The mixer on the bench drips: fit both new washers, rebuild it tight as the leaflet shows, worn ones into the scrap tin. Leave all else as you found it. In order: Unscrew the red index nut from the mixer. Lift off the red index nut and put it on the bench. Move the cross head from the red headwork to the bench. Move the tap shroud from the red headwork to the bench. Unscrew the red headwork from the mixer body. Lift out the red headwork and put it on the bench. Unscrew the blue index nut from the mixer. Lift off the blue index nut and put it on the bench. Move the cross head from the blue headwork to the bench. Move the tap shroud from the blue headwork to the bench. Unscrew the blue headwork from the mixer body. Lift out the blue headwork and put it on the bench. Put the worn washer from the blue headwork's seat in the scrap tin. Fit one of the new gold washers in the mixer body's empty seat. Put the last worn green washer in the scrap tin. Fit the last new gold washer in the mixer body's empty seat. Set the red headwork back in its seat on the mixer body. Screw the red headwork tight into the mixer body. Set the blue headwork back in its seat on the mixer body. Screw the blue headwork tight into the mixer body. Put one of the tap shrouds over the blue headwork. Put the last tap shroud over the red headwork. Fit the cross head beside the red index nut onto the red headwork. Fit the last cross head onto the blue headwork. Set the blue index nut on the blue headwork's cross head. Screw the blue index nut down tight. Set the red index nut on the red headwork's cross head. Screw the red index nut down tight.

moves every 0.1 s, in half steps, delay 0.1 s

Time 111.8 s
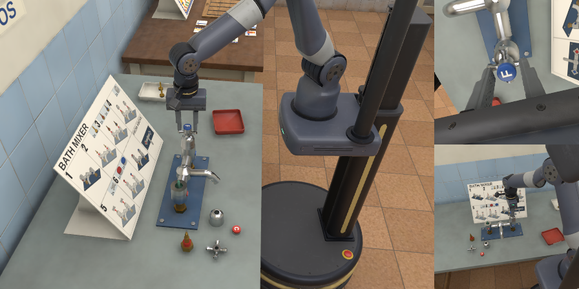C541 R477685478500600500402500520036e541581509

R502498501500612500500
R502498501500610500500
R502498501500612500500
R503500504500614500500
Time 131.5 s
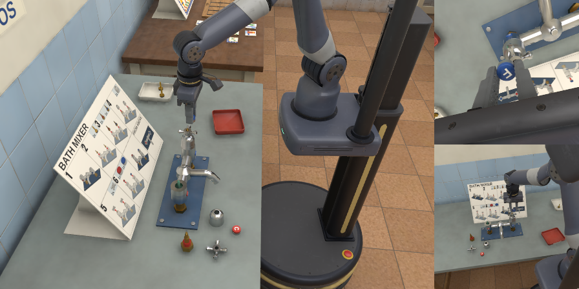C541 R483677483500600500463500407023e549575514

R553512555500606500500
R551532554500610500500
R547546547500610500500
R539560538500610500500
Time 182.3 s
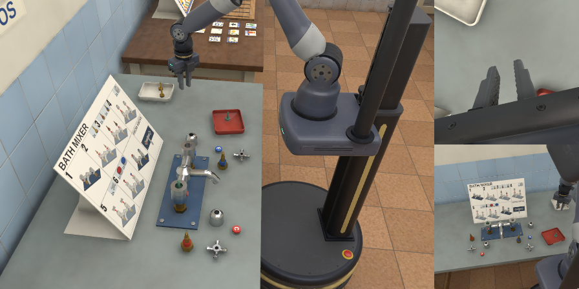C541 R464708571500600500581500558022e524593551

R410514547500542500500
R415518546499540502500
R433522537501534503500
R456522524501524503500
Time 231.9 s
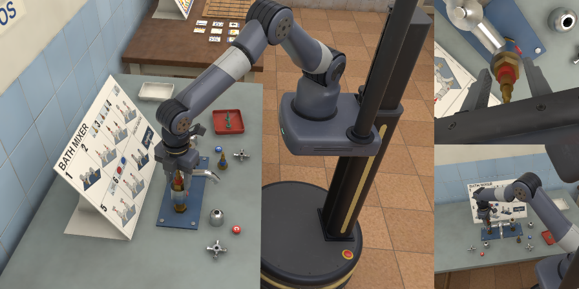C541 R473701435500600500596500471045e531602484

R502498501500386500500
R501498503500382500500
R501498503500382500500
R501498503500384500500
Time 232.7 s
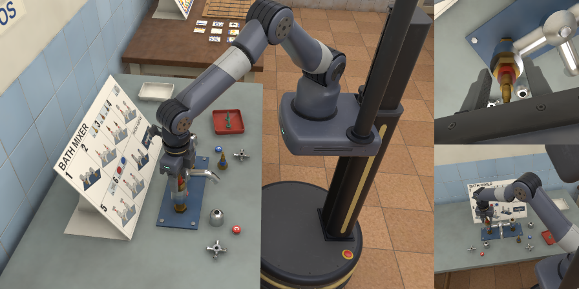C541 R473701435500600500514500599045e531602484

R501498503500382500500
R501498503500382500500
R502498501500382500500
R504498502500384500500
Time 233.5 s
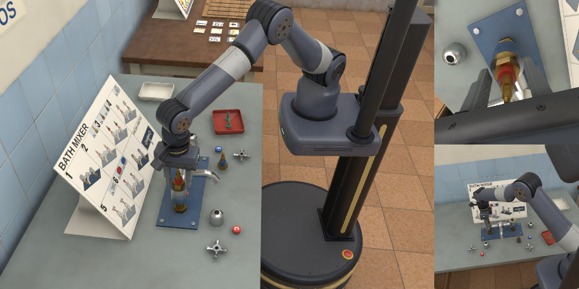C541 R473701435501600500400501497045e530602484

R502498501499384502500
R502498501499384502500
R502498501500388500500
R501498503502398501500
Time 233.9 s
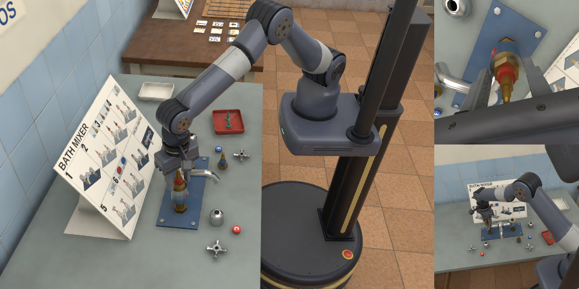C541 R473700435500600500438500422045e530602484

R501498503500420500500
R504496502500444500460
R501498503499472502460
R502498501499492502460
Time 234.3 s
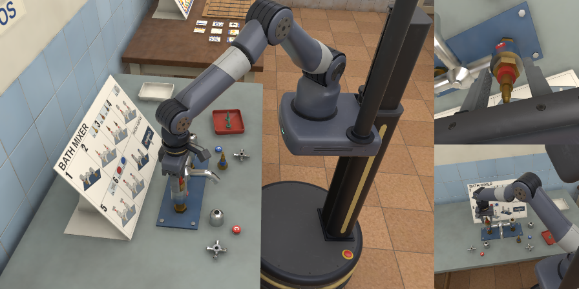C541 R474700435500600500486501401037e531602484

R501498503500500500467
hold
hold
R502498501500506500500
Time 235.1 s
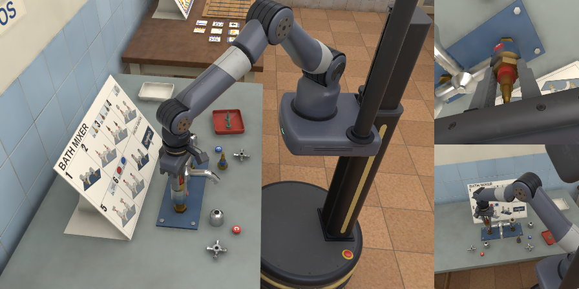C541 R473700435500600500451500413029e531602484

R501498503498606499500
R502498501498608499500
R502498501498610499500
R502498501498610499500
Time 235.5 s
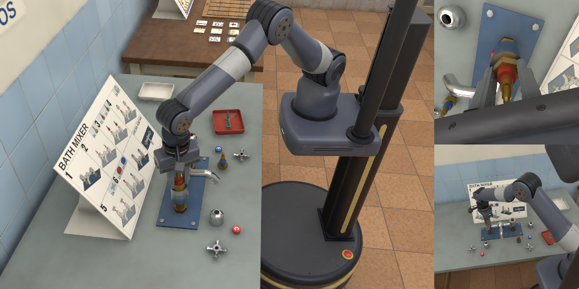C541 R473701435500600500403500475029e531602484

R502498501498608499500
R502498501497610501500
R502498501499610502500
R502498501497608501500
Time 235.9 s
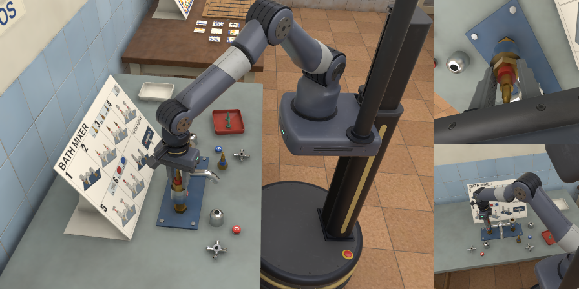C541 R473701435500600501410500544029e531602484

R502498501497610501500
R501498503499608502500
R501498503499608502500
R502498501499610502500
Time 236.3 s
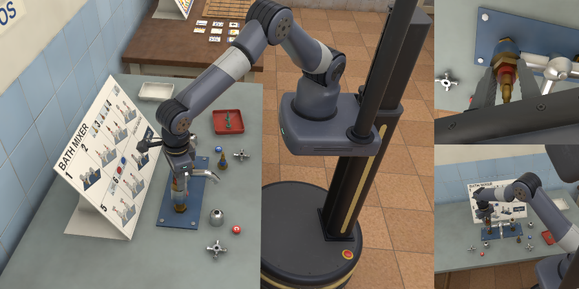C541 R473701435501600500470500595029e530602484

R502498501499610502500
R502498501499608502500
R501498503499608502500
R501498503499606502500
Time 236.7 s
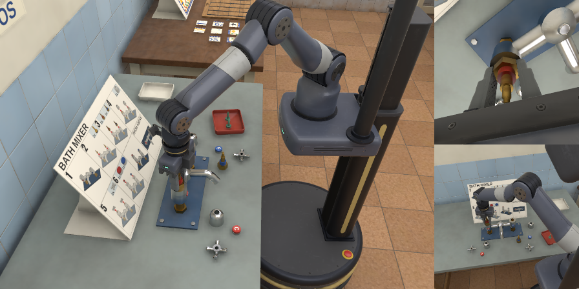C541 R473701435501600500548500588029e530602484

R501498503499602502500
R502498501499592502500
R502498501499572502500
R502498501500552500500
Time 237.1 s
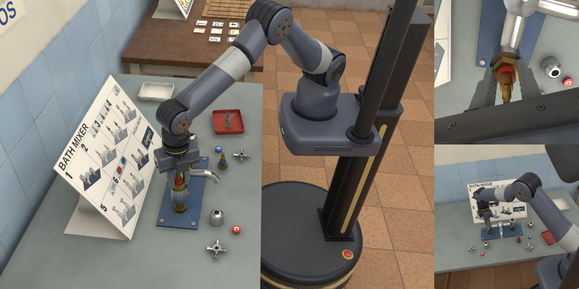C541 R474701435500600500595500532031e531602484

R501498503500532500500
hold
hold
R501498503499508502515
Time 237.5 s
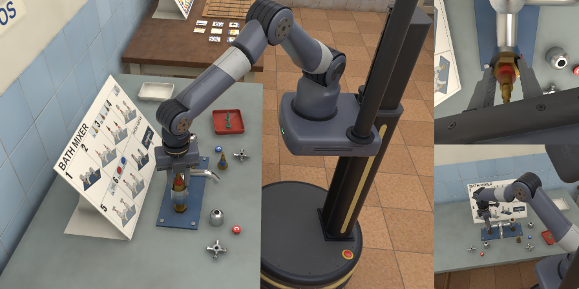C541 R473701435500600500598500522032e530602484

hold
R501498503500504500500
hold
R502496501
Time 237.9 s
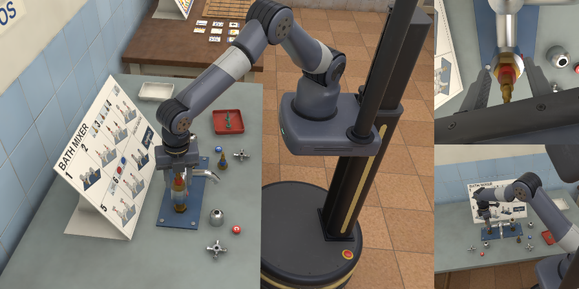C541 R473701435500600500598500519047e531602484

R504476502
R504452502
R503430504
R503420504
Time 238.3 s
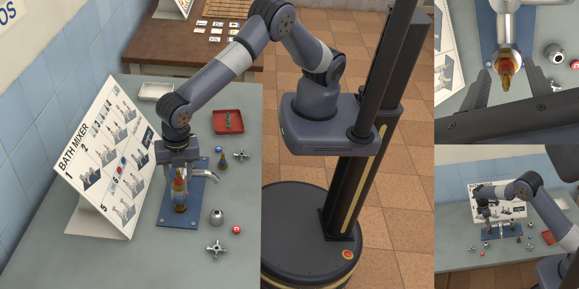C541 R474692435500600500598500519047e533598486

R506428510
R514446521
R530474545
R546500567500496500500
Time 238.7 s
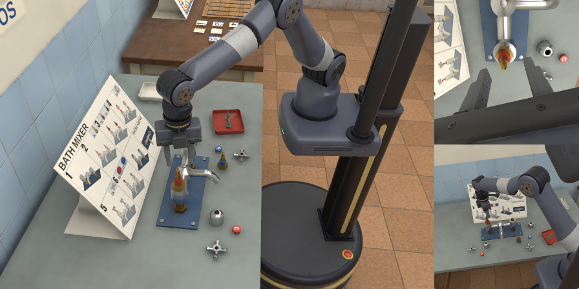C541 R477681440500600500598500519047e538591491

R557520582500470500500
R559532585500442500500
R558540587500424500500
R557546586502418501500
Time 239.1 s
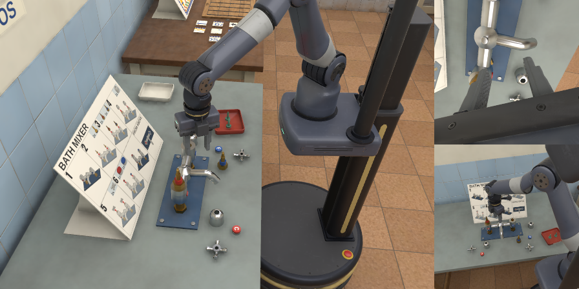C541 R489687457500600499585501553047e545581501

R556550583502416501500
R555552581501416498500
R550554576501420498500
R543552565500428500500
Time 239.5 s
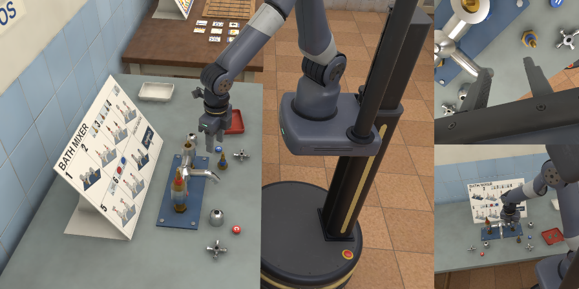C541 R501699474500600500539500592047e549578506

R532546546502444501500
R519534528502462501500
R509518514500480500500
hold
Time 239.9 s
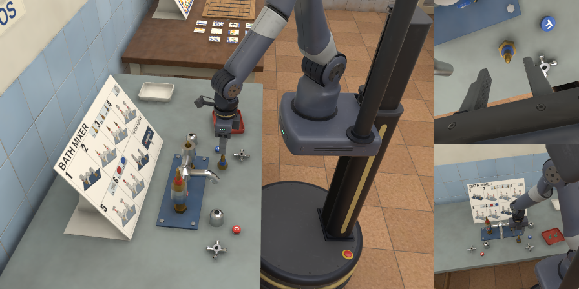C541 R506706481500600500509500600047e547578507

hold
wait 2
R500500500
hold
R499500502
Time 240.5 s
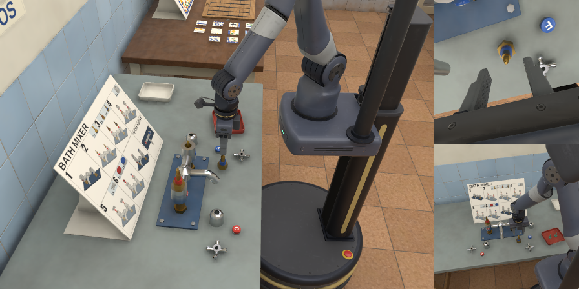C541 R505707481500600500509500600047e547578507

R499500502
hold
hold
R502518501
R502540501
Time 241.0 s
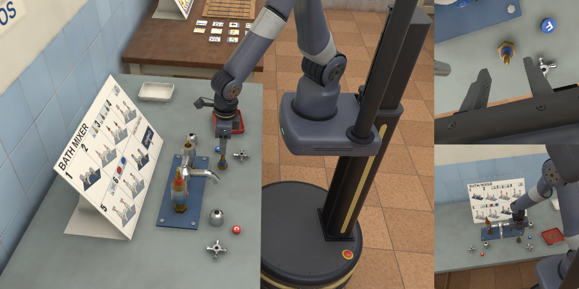C541 R505707481500600500509500600047e546579506

R502556501
R501560503
R501556503
R501550503
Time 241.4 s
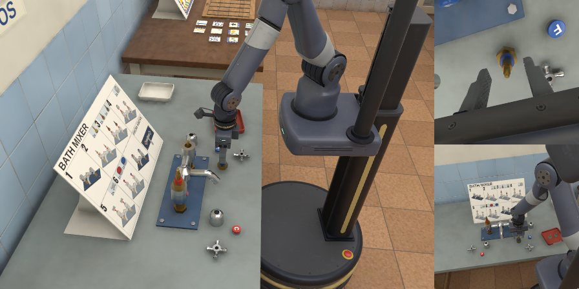C541 R505719481500600500509500600047e537586501

R502536501
R502524501
R501512503
hold
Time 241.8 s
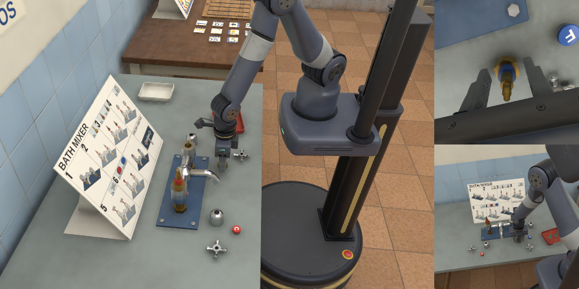C541 R505727481500600500509500600047e533590498

hold
R500498500500500500460
R500498500500500500460
R502498501500500500460
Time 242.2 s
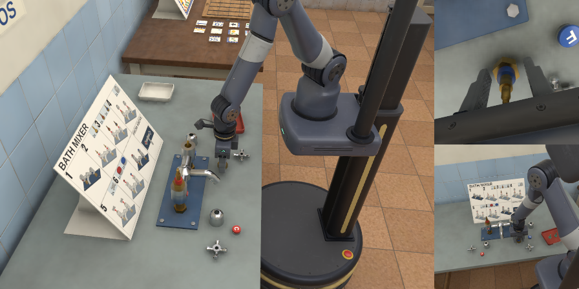C541 R505727481500600500509500600044e533590498

R501498503500500500465
hold
hold
hold
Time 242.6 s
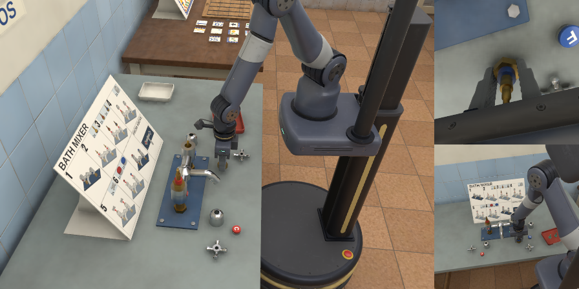C541 R505727481500600500509500600029e533590498

hold
R502474501
R499448502500498500500
R495424502500488500500
R488412501500472500500
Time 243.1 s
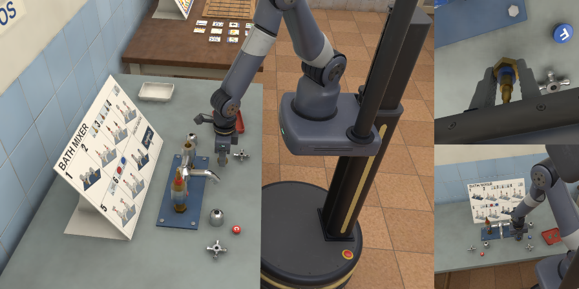C541 R505719481500600500507500600029e537586501

R487422500500438500500
R485440499500404500500
R482452500500392500500
R479452498502386501500
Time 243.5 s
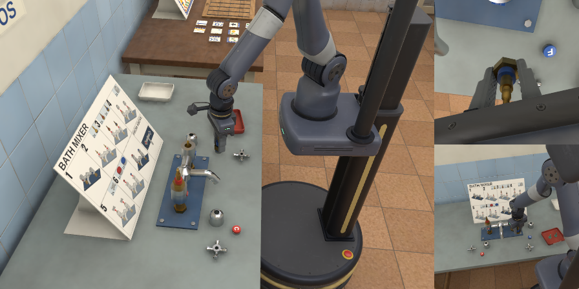C541 R501703480500600500447500585029e547578508

R474454498502386501500
R472458497500388500500
R470462498500388500500
R465464498500386500500
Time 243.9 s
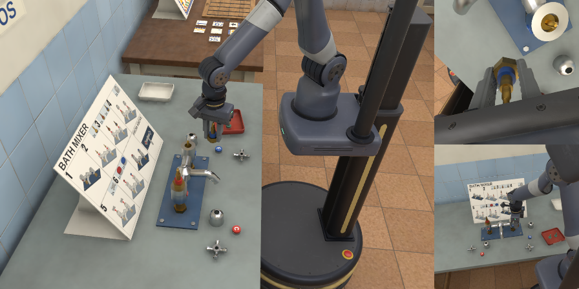C541 R496695480500600500404500527029e548577510

R461468497500386500500
R457472496500386500500
R455480495501386503500
R453490496501388503500
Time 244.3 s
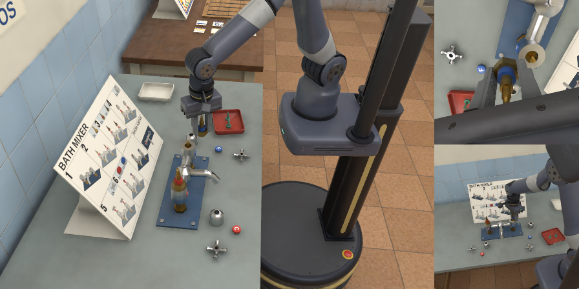C541 R486689478500600500422500437029e545578510

R457502496500394500500
R465514498500402500500
R479520498499426502500
R491518500499454502500
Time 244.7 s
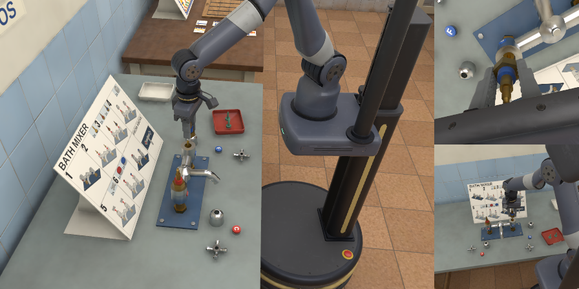C541 R478691477500600500481500402029e539582508

R499510502500478500500
hold
hold
hold
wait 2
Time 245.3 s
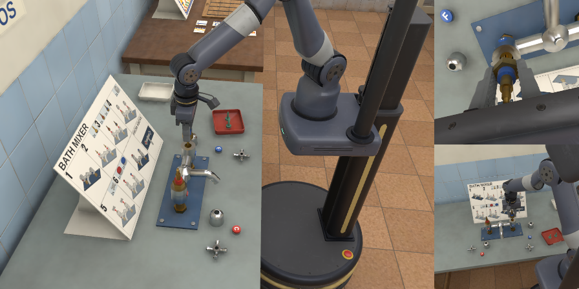C541 R477693477500600500491500400029e538583507

R504498502
hold
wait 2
R501502503
R501508503
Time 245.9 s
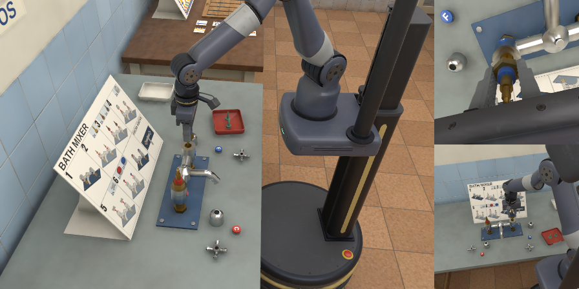C541 R478693477500600500491500400029e538583507

R501514503
R501518503
R501518503
R501518503
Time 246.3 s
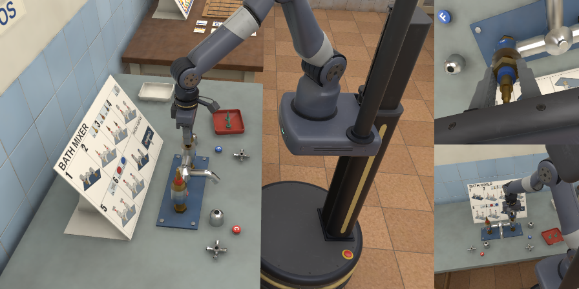C541 R478697478500600500491500400029e536584507

R502514501
R504510502
R502504501
R503502504
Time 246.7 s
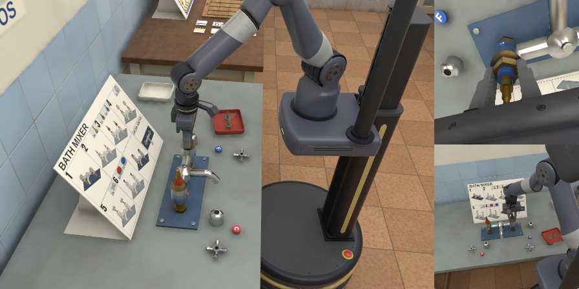C541 R477699477500600500491500400029e535585506

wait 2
R503502504500530500500
R503502504500562500500
R503502504500586500500
R503502504500602500500
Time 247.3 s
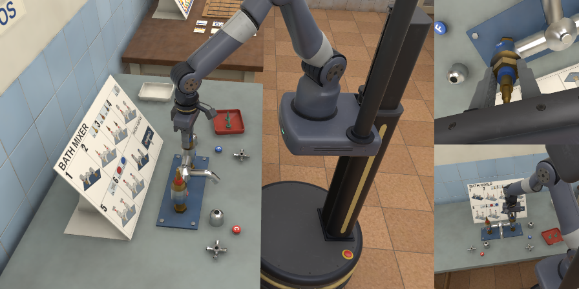C541 R477699477500600500462500408029e535585506

R503502504500612500500
R503502504500612500500
R503502504499614502500
R503502504499612502500
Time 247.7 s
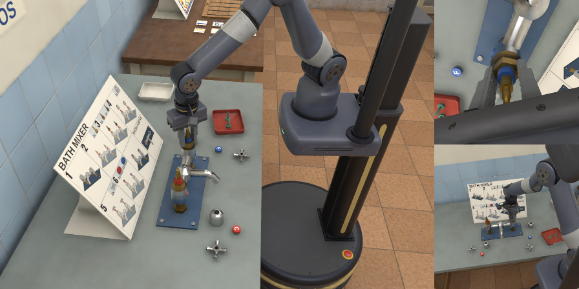C541 R477700477500600500411501455029e535585506

R503502504499614502500
R503502504499616502500
R503502504499616502500
R503502504499614502500
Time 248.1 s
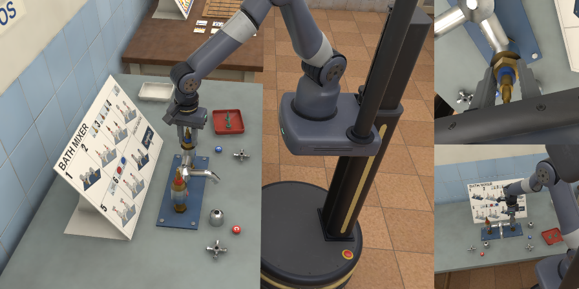C541 R477700477501600500411500546029e535586506

R503502504499612502500
R503502504499614502500
R503502504499616502500
R503502504499614502500
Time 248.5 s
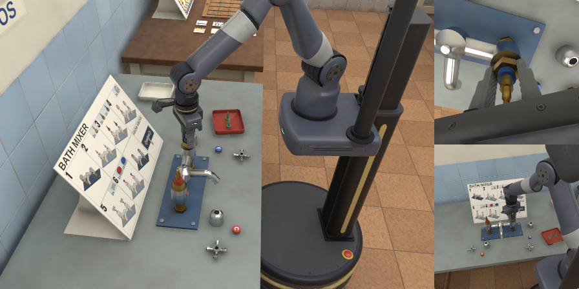C541 R477700477501600500475500597029e535586506

R503502504499612502500
R503502504499610502500
R503502504499596502500
R503502504500576500500
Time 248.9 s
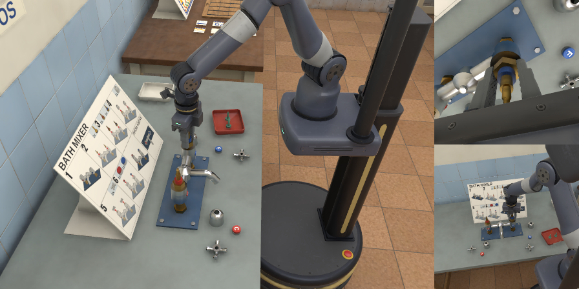C541 R477700477500600500553500585029e535585506

R503502504500546500500
hold
hold
hold
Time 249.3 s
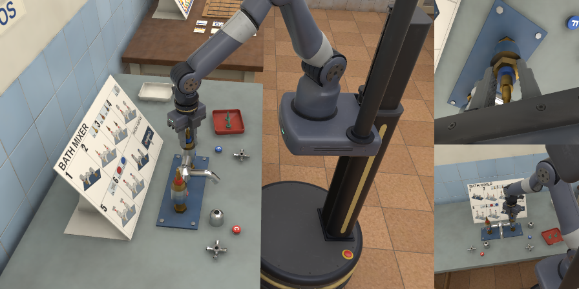C541 R477700477500600500574500567029e535586506

R503502504500500500516
hold
hold
R502498501
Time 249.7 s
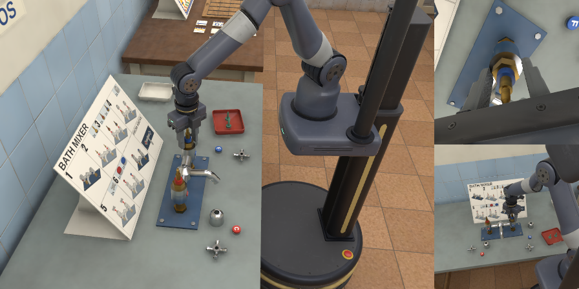C541 R478700478501600500574500568045e535586506

R502498501499482502500
R502498501499450502500
R502498501500420500500
R501498503500400500500
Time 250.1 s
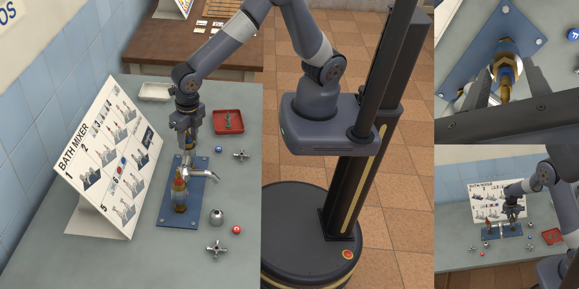C541 R478700478500600500548500588045e535585506

R501498503500390500500
R501498503502390501500
R502498501502388501500
R502498501500388500500
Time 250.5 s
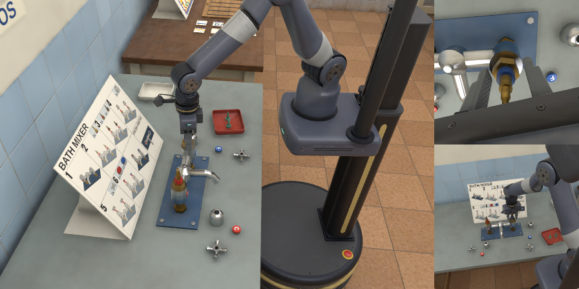C541 R478700478500600500468500595045e535585506

R501498503500386500500
R501498503500386500500
R502498501500388500500
R502498501500388500500
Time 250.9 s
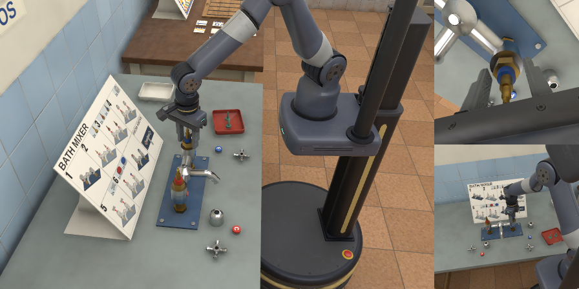C541 R478700478500600500408500539045e535585506

R501498503500386500500
R501498503500388500500
R501498503500386500500
R502498501500386500500
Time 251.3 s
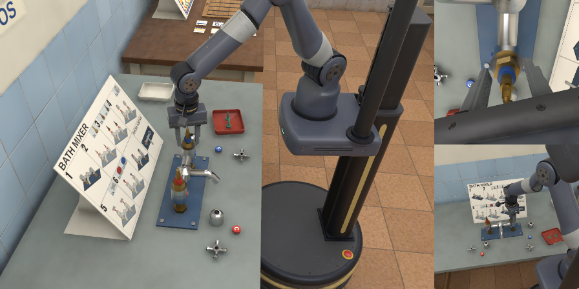C541 R478700478501600500406501467045e535586506

R502498501499388502500
R502498501499388502500
R501498503502392501500
R501498503502396501500
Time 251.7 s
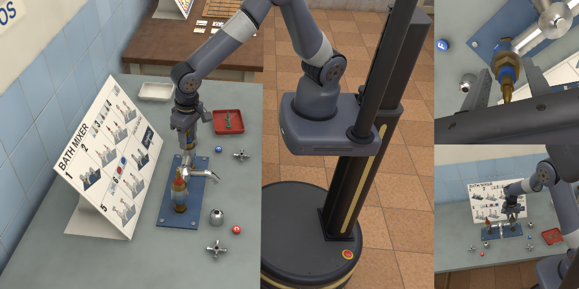C541 R478700478500600500471500404045e535585506

R501498503500414500500
R501498503500436500500
R502498501500462500460
R502498501500484500460
